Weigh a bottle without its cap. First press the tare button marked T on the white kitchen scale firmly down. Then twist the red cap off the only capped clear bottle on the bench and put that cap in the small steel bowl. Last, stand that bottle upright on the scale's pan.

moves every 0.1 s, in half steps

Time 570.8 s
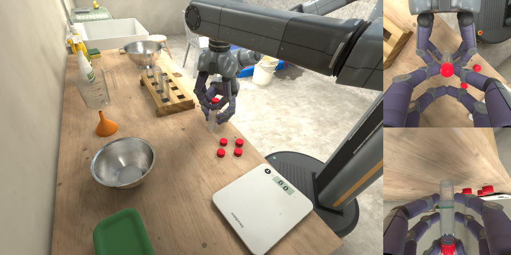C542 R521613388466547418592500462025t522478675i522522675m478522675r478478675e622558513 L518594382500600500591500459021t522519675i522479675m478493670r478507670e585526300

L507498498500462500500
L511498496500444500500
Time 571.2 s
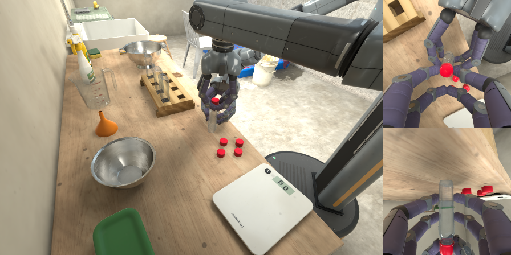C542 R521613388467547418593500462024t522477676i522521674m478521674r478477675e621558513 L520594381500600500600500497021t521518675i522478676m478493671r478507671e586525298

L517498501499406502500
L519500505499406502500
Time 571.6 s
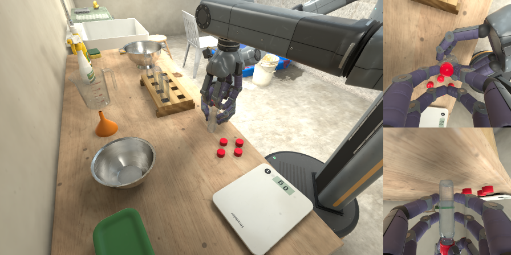C542 R521613388466547418592500462024t522478675i522521674m478521674r478477675e621558513 L524594382500600500578500563021t522519676i522478676m478493671r478507671e587526298

L513498513500406500500
L508498515500406500500
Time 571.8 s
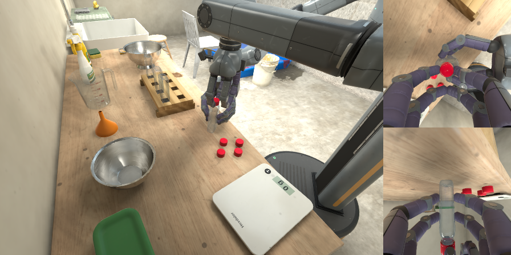C542 R521613388466547419592500462024t522478675i522521674m478522674r478478675e621558513 L525594384500600500550500587021t522519676i522478676m478493671r478507671e587526298

L507498516500406500500e493500505
L504500517500406500500
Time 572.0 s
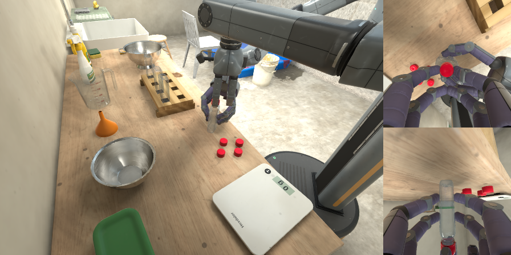C542 R521613388466547419592500462024t522478675i522522674m478522675r478478675e621558513 L526594386500600500507500600021t522519676i522478676m478493671r478507671e586527299

L499498517500408500500
L496498517500406500500
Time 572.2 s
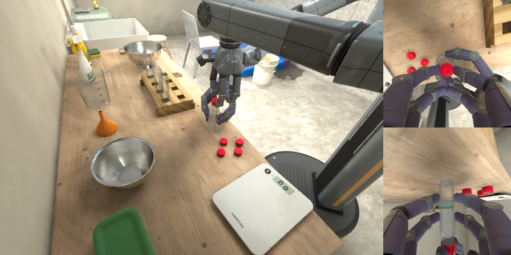C542 R521613388466547419592500462024t522478675i522522674m478522675r478478675e621558513 L525593388500600500472500596021t522519676i522478676m478493671r478507671e585528300

L494498516499404502500
L493498515499404502500
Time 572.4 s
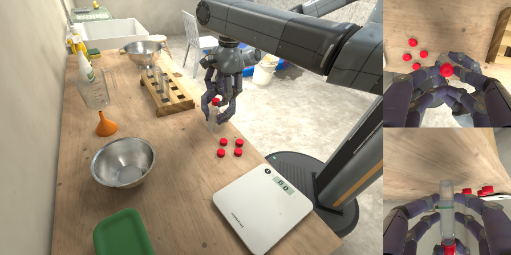C542 R521613388466547419592500462024t522478675i522522675m478522675r478478675e621558513 L525593390500600500439500579021t522519676i522478676m478493671r478507671e584529301

L488498514500402500500
L485500511500402500500
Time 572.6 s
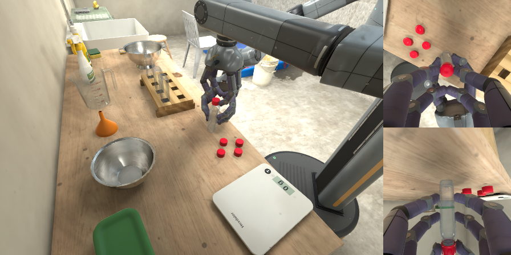C542 R521613388466547419592500462025t522478675i522522675m478522675r478478675e622558513 L523593391500600500414500551021t522519676i522478676m478493671r478507671e583531303

L484500507498400499500
L483498504498398499500
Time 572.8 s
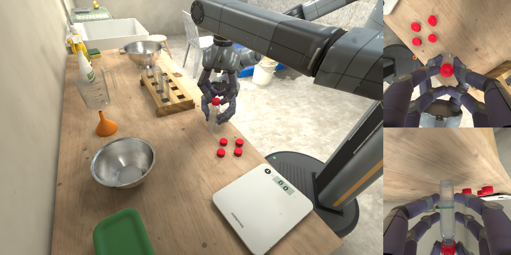C542 R521613388466547419592500462025t522478675i522522675m478522675r478478675e622558513 L522593392500600500403500524021t522519676i522478676m478493671r478507671e582532305

L483498501500398500500
L483498499500398500500
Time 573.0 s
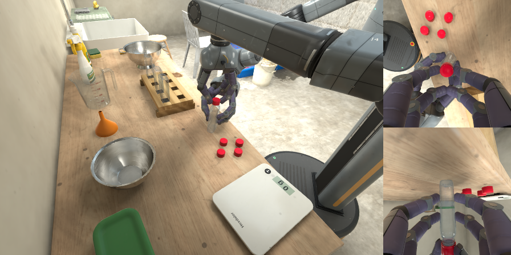C542 R521613388466547419592500462025t522478675i522522675m478522675r478478675e622558513 L519593392500600500403500476021t522519676i522478676m478493671r478507671e581533306

L484498494500398500500
L485498490500398500500i499534484m500517491r500483491
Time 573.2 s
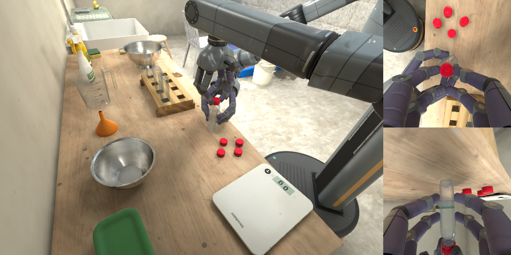C542 R521613388466547418592500462025t522478675i522522675m478522675r478478675e622558513 L517593391500600500420500440021t522519676i522478676m478493671r478507671e581534306

L486498488498398499500
L489498485498398499500
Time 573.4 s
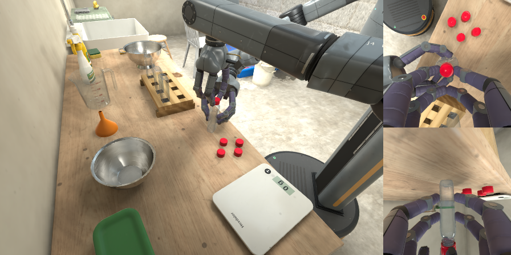C542 R521613388466547418592500462025t522478675i522522675m478522675r478478675e622558513 L515593390500600500449500414021t522519676i522478676m478493671r478507671e581535307

L493498484500398500500
L497498482500398500500
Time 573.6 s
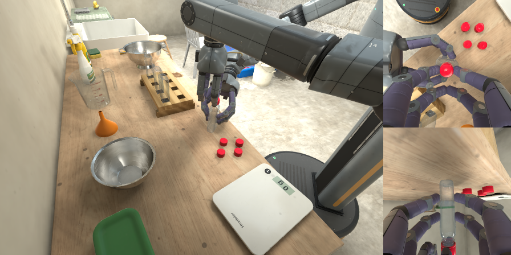C542 R521613388466547418592500462025t522478675i522522675m478522675r478478675e622558513 L515593388500600500486500401021t522519676i522478676m478493671r478507671e582535306

L500498482500402500500
L502498486500416500500
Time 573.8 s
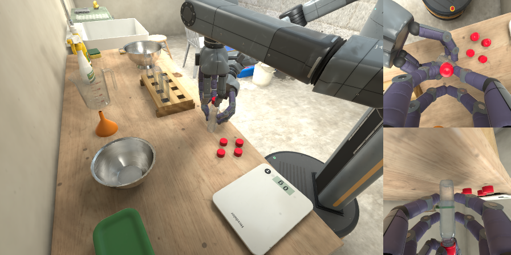C542 R521613388466547418592500462025t522478675i522522675m478522675r478478675e622558513 L515593385500600500522500402021t522519676i522478676m478493671r478507671e583535305

L503500490500440500500
L502500494500470500500
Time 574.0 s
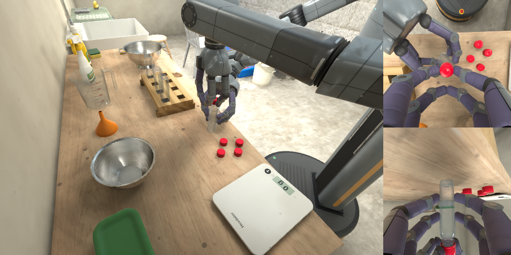C542 R521613388466547418592500462025t522478675i522522675m478522675r478478675e622558513 L515593384500600500540500408021t522519676i522478676m478493671r478507671e583535304

Li499534484
L500498500500498500500i499534484
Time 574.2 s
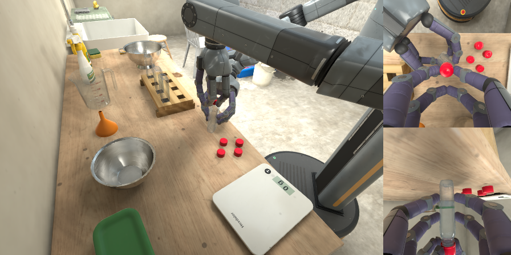C542 R521613388466547418592500462025t522478675i522522675m478522675r478478675e622558513 L515593384500600500541500409021t522519676i522478676m478493671r478507671e584535304

Li499534484
Li499534484
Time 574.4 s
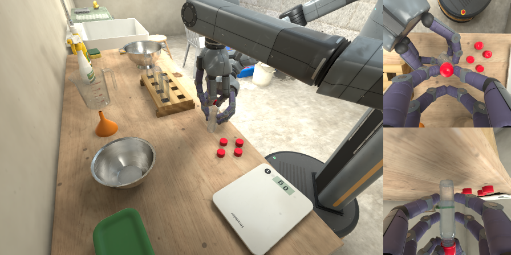C542 R521613388466547418592500462025t522478675i522522675m478522675r478478675e622558513 L515593384500600500542500409021t522519676i522478676m478493671r478507671e584535304

L500500503500502500500t500485494i499523491m500512495r500489495
L500500503500506500500t500496499i500506499m500503499r500497499
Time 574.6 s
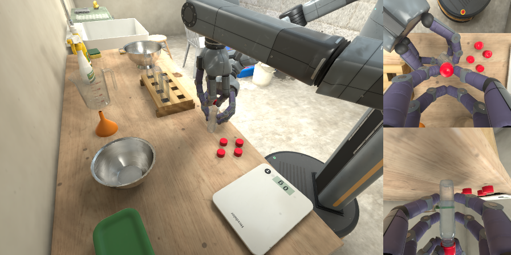C542 R521613388466547418592500462025t522478675i522522675m478522675r478478675e622558513 L515593384500600500540500408022t522519676i522478676m478493671r478507671e584535304

L499500502500508500500t500501500i500499500m500499500r500501500
L499500502500508500500t500502500i500498500m500498500r500502500
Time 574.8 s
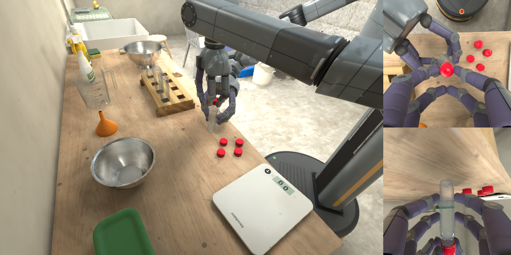C542 R521613388466547418592500462025t522478675i522522675m478522675r478478675e622558513 L515593385500600500537500407025t522521676i522477676m478491671r478508671e583535304

L500500503500510500500t500503500i500497500m500497500r500503500
L499500504500518500500t500504500i500495500m500493501r500507501
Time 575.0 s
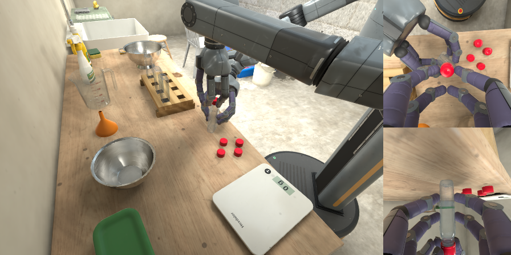C542 R521613388466547418592500462025t522478675i522522675m478522675r478478675e622558513 L515593385500600500533500405029t522523676i522475676m478490671r478510671e583535304

L498498506500530500500t500506500i500495500m500487503r500513503
L499498510500550500500t500504499i500498499m500487503r500514503
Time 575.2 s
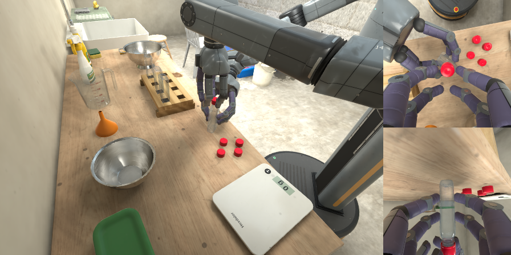C542 R521613388466547418592500462025t522478675i522522675m478522675r478478675e622558513 L515593385500600500524500403034t522526676i522472676m478484673r478515673e583535305

L500500513500570500500m500490503r500511503
L501500517500586500500i500501500m500494502
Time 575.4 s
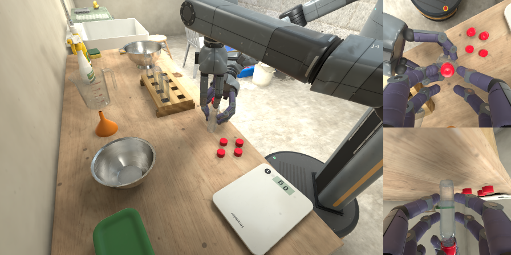C542 R521613388466547418592500462025t522478675i522522675m478522675r478478675e622558513 L515593387500600500497500400036t522528676i522472675m478477675r478524675e582535306

L505500519500596500500m500496501r500504501
L509500518500600500500
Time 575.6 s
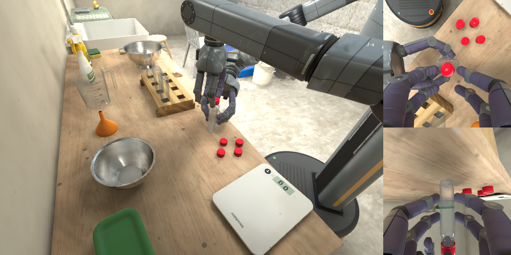C542 R521613388466547418592500462025t522478675i522522675m478522675r478478675e622558513 L515593389500600500452500412036t522528675i522473676m478474676r478526675e581535307

L513500516500602500500
L514498514500602500500
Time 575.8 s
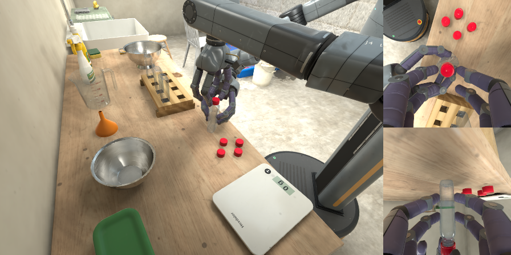C542 R521613388466547418592500462025t522478675i522522675m478522675r478478675e622558513 L516593391500600500422500437036t522528675i522473676m478473676r478527676e581535307

L517498511501600498500
L520500507501600498500
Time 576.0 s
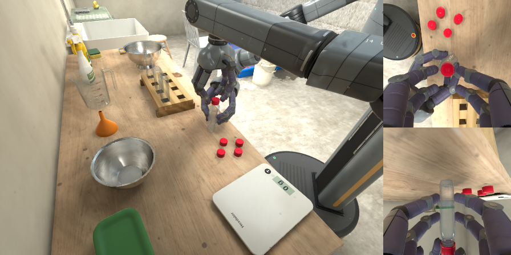C542 R521613388466547418592500462025t522478675i522522675m478522675r478478675e622558513 L518593392500600500404500471036t522528675i522473676m478473676r478527676e580534307

L520500504500602500500
L520500498500602500500
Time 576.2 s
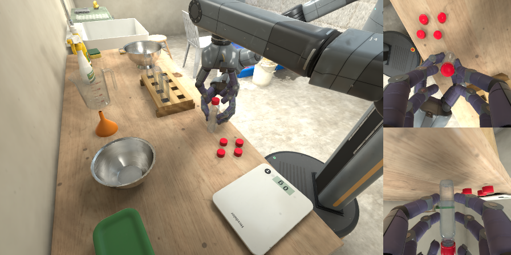C542 R521613388466547418592500462025t522478675i522522675m478522675r478478675e622558513 L521593393500600500401500511036t522528675i522473676m478473676r478527676e581533306

Rt500517493i500479492 L519498495500600500500
L516498493500598500500
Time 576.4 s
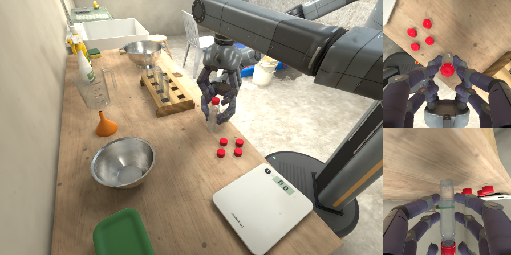C542 R521613388466547418592500462024t522478675i522522675m478522675r478478675e622558513 L523593392500600500412500547036t522528675i522473676m478473676r478527676e582532305

L516500490500598500500
L513500487501590498500
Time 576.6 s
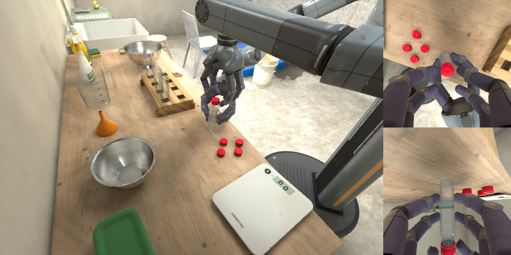C542 R521613388466547418592500462024t522478675i522522675m478522675r478478675e622558513 L524593391500600500435500576036t522528675i522473676m478473676r478527676e583531303

L510500488501576498500
L505500491500550500500
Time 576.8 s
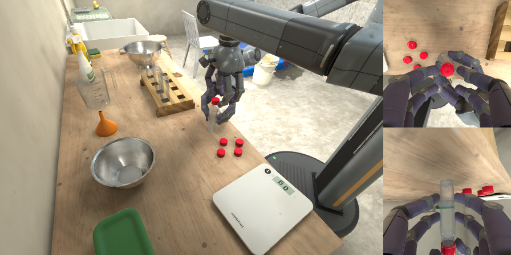C542 R521613388466547418592500462024t522478675i522522675m478522675r478478675e622558513 L525593389500600500457500590036t522528675i522473676m478473676r478527676e584529301

L503500497500522500500
hold
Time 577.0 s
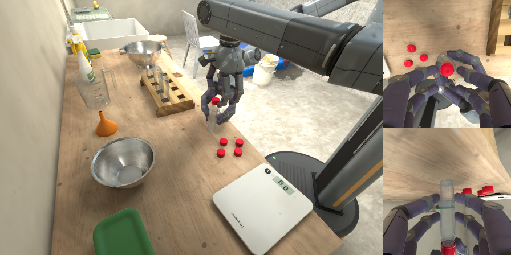C542 R521613388466547418592500462024t522478675i522522675m478522675r478478675e622558513 L525593389500600500462500593036t522528675i522473676m478473676r478527676e584529301

hold
L500500500500494500500t500497500i500504500m500504500r500497500
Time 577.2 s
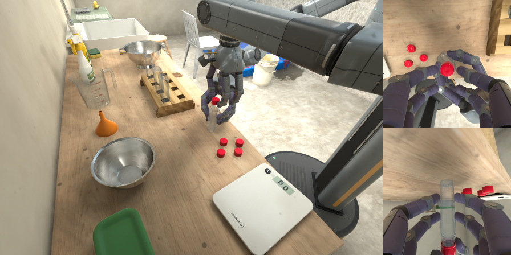C542 R521613388466547418592500462024t522478675i522522675m478522675r478478675e622558513 L525593389500600500461500592035t522528675i522473676m478473676r478527676e584529301

L499500502500490500500t500489500i500512500m500511500r500489500
L499500504500488500500i500512500m500511500r500489500
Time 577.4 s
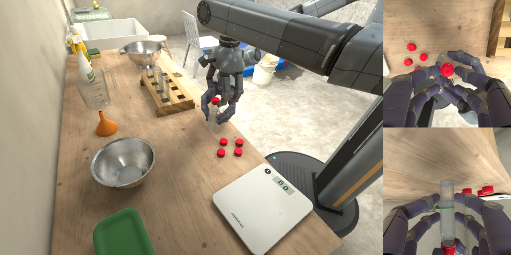C542 R521613388466547418592500462024t522478675i522522675m478522675r478478675e622558513 L525593389500600500459500591027t522523675i522477676m478477676r478524676e584529301

L499498504500482500500t500489500i500507500m500511500r500489500
L498498506500472500500t500494497i500512494m500508496r500492496
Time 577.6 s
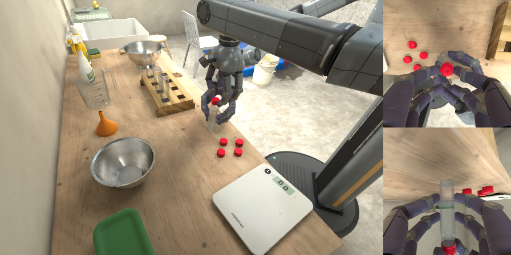C542 R521613388466547418592500462024t522478675i522522675m478522675r478478675e622558513 L525593390500600500450500587023t522520677i522478678m478485676r478515676e584530302

L495500506500462500500t500486493i500525488m500517491r500483491
L494500508500444500500t501480489i500535482m500524486r500476486
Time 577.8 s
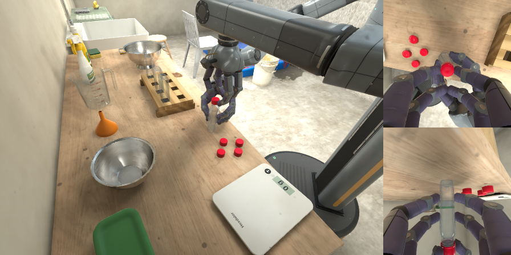C542 R521613388466547418592500462024t522478675i522522675m478522675r478478675e622558513 L524593391500600500436500577022t522520676i522480676m478493671r478508671e583530302

Rm500479492r500524489 L489500509500428500500i500533484m500518490r500482490
L487498510500416500500t500477490i500535484m500519491r500482491
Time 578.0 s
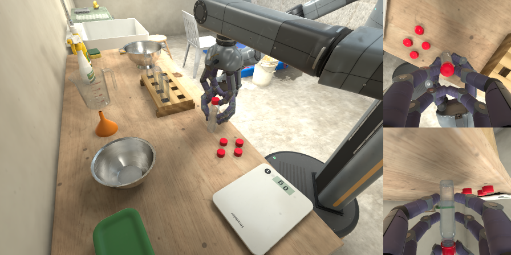C542 R521613388466547418592500462024t522478675i522522675m478522675r478478675e622558513 L524593391500600500421500561021t522520675i522480676m478493670r478507670e583531303

L484498507499408502500e490504512
L481498505499406502500
